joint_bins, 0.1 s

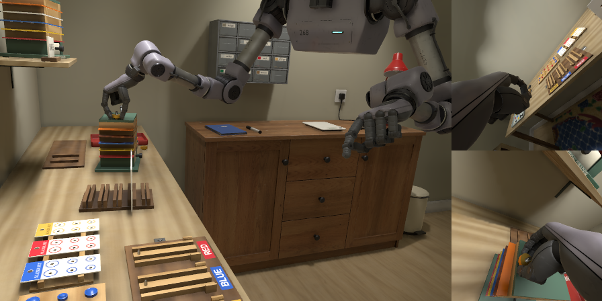R joints 24 12 86 -17 -85 47, 571 -431 192, -1 0 -100, 62 -79 0, 22, tips 15 28 124, 22 65 125, 5 65 125, -11 40 61, -27 38 56. L joints -15 27 124 2 -48 3, 472 388 220, 43 30 -85, -90 25 -36, 0, tips 32 -78 94, 26 -110 121, 5 -40 64, -11 -38 59, -27 -36 54. Torso joints 614. Base. Camera 1122 654 396, -68 -69 -26, -72 69 5

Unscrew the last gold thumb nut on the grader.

122 141 137 164 138 93 18 128 128 128 128 128 128 128 128 128 128 128 128 128 128 128 128 128 128 128 128 128 0 128 128 128 128 128 128 128 128 128 128 128 128 128 128 128 128 128 128 128
